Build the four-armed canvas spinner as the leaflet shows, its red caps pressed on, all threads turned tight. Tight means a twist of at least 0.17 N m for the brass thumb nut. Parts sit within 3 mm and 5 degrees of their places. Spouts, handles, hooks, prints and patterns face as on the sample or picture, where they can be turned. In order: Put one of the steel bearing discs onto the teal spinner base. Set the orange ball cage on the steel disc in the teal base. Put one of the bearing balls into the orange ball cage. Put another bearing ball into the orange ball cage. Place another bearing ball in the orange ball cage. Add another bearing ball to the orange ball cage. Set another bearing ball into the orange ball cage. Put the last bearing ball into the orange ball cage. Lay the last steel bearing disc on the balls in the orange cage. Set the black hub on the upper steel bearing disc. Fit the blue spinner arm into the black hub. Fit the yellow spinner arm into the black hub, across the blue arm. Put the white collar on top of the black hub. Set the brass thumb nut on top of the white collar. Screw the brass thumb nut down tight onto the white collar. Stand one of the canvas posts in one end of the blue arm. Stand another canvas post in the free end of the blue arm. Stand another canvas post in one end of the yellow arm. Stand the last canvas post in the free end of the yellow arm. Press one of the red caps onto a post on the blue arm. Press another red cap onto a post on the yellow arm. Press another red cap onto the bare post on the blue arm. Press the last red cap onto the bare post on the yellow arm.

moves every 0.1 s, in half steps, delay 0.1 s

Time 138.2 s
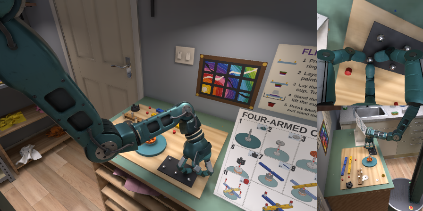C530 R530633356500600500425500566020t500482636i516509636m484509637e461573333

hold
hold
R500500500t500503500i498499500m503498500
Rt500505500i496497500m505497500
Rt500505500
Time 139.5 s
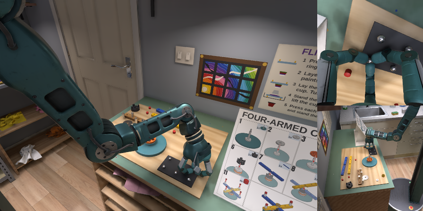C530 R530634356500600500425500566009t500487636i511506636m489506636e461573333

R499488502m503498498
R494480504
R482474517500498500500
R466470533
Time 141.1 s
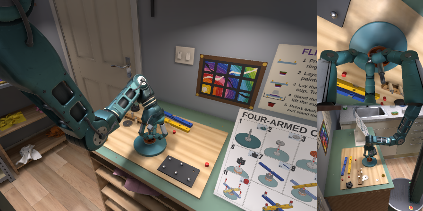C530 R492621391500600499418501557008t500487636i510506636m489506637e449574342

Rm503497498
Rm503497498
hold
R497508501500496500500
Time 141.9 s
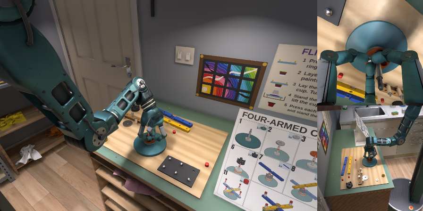C530 R491624391500600500416500555009t500487636i511506636m489506637e449574342

Ri498498498m502497498
hold
R500500500
Ri499499499m502498499
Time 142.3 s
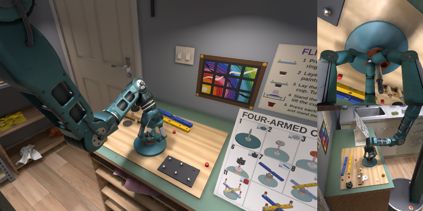C530 R491625391500600500416500555009t500487636i510506636m489506637e449574342

Rt500501500m501499500
Rt500499500i501500500m499500500
Rt500498500i501501500
Rt500498499i502501500m498501499
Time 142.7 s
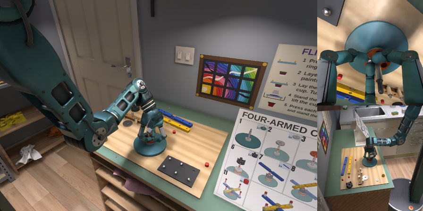C530 R491625391500600500416500555011t500486637i511506636m488507637e449574342

Rt500497500i503502500m497502500
Rt500498500m497502500
hold
hold
hold
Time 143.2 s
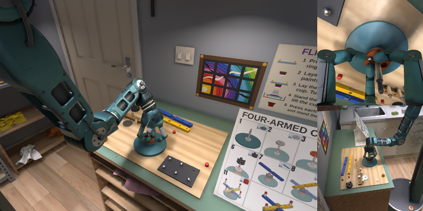C530 R491625391500600500416500555017t500483636i514508636m486508637e449574342

R500490500t500499500i502501500m499501500
R504480495
R515480480500502500500
R528488461500506500500
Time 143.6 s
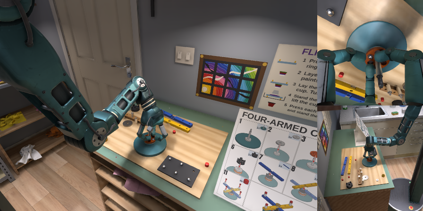C530 R492622391500600500416500555019t500482636i516509636m484509637e449574341

R544494437500510500500
R557496418500512500500
R564496410500514500500
R565498408498514499500
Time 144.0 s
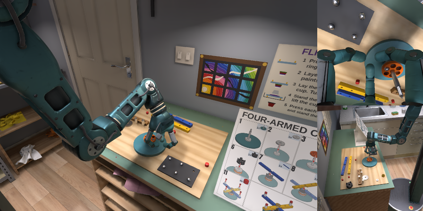C530 R502621376500600500421499561020t500482636i516509636m484509637e450575336

R564500410498514499500
R563504411498514499500
R559516417499514497500
R553528423499512497500
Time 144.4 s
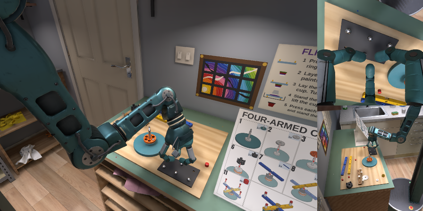C530 R517621357499600500428499569020t500482636i516509636m484509637e452576330

R538530443500508500500
R524522466500506500500
R511512485
hold
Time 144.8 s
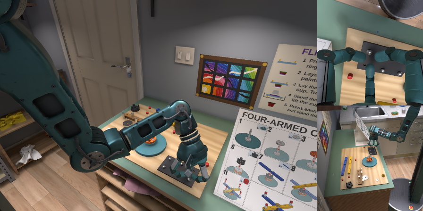C530 R524627346499600501432499573020t500482636i516509636m484509637e455576328

hold
hold
hold
R500508500
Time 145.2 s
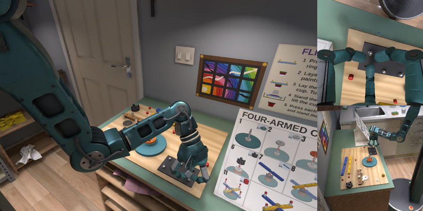C530 R524627346500600500432500573020t500482636i516509636m484509637e455576328

R499516502
R499524502
R500528500
R498524499
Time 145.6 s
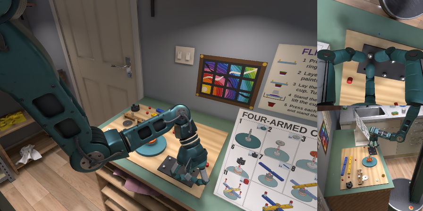C530 R524631347499600500432500573020t500482636i516509636m484509637e455576328

R500516500
R500508500
hold
R500500500
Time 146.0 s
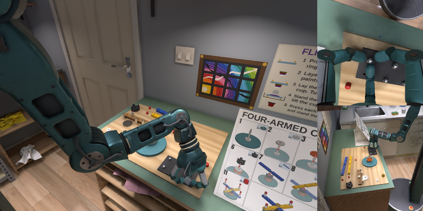C530 R524634347499600500432500573020t500482636i516509636m484509637e455576328

hold
Rt500503500i498499500m503498499
Rt500505500i496498500m505497499
Ri496498500m505497500
Rt500504500i496497500m504498500
Rt500504500i496497500m499500500
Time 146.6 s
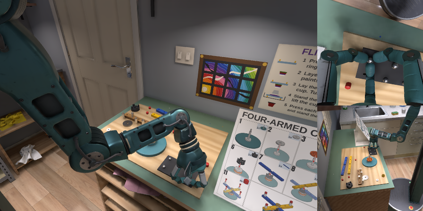C530 R524634347500600500432500573011t500487636i513507636m488507637e454576328

Rt500499500i496497500
Rt500500499i498499498m503498498
Rt500501498i498499497m505497497
Rm505497498
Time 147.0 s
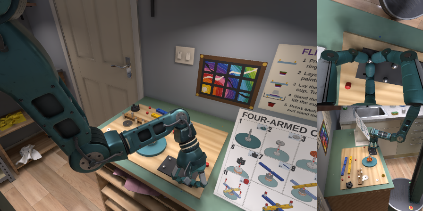C530 R524634346500600500432500573010t500487636i511506637m488507636e454576328

R500498500t500502499
R500494500i498499499m503498499
R499488502
R496480507498498499500
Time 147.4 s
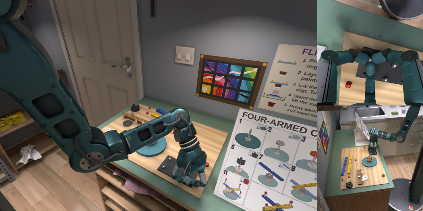C530 R524633347500600500432500573008t500488636i511506636m490506636e454576328

R485472525498494499500
R472466546500488500500t500502499i498499498m503499498
R459462566500484500500i498499499
R452458581500482500500t500501501i500500501m500500501
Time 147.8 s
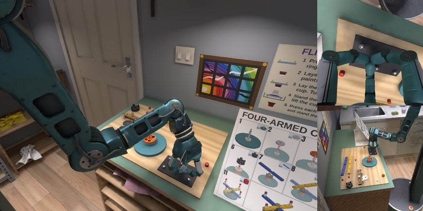C530 R520627353500600499428501569003t500489635i509505634m492505635e453576328

R450458587502482501500t500503502i498499502m502499502
R450458587502484501500i498499502
R447458588499486502500t500505501i496498501m504498501
R447460588499488502500t500501499i499500499m501499499
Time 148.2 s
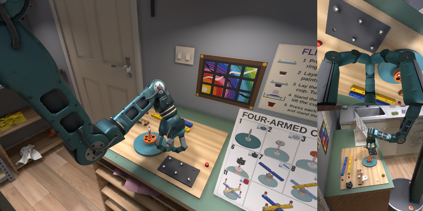C530 R510619369501600500420501560001t500491637i508505637m493504637e451575333

R461470565502492501500t500504497i496498497m504498497
Rm505497497
R499498504m505497497
hold
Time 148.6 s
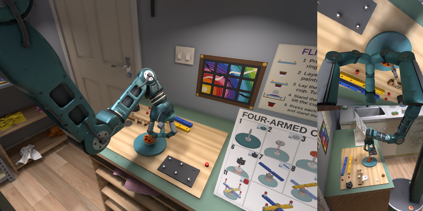C530 R501613382501600500417501555000t500492637i507504637m494504637e452574339

R501500498500500500500i496498498
R506504489500502500500t500501498i499499498m501499498
R511506478t500495499i504502499m496503499
R524512460501506503500t500490500i508505500m491505499
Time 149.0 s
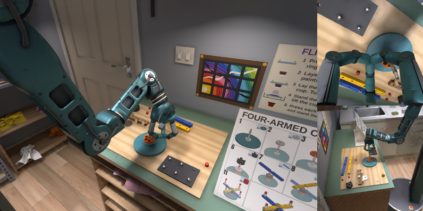C530 R503613381501600500417501556000t500492637i507504636m493504637e452574339

R534518442499510502500t500491500
R543522428500512500500
R547524421500512500500
R548526419501512498500i501501500
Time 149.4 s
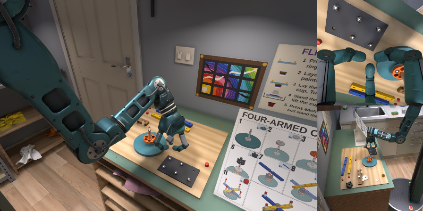C530 R510617368499600500421499562018t500482637i515509637m485509636e452575334

R547528421499510497500
R544532426498510499500
R538532437500510500500
R528528454
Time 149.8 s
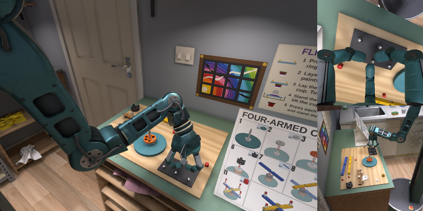C530 R521624352499600500427499568019t500482637i516509637m485509636e453576329

R518520472499504497500
R509510486
hold
hold
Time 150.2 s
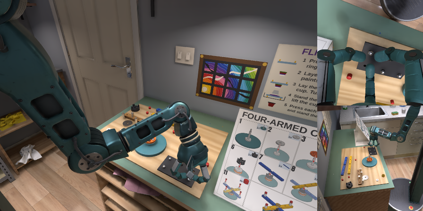C530 R524627346500600500428500570020t500482637i516509637m485509636e454576327

R500506500
R500516500
R498524499
R499528502
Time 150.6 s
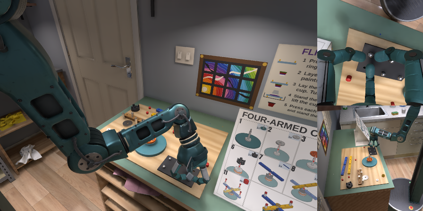C530 R524629346500600500428500570020t500482637i516509637m485509636e454576327

R499524502
R500516500
R500508500
hold
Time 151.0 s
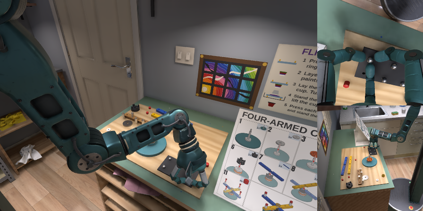C530 R524634346500600500428500570020t500482637i516509637m485509636e453576327

R500500500
hold
Rt500503500i497499500m502499500
Rt500505500i496497500m504498500
Rt500505500
Rt500505500i495497500m504498500
